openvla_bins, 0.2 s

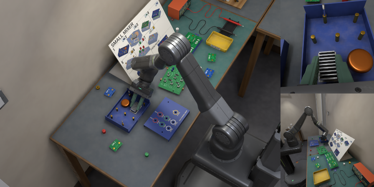R -26 66 1874, -34 89 31, -84 -44 33, 29. Base. Camera 1652, -6 -53 -85

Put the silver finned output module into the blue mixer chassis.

128 129 129 128 128 128 101 128 128 128
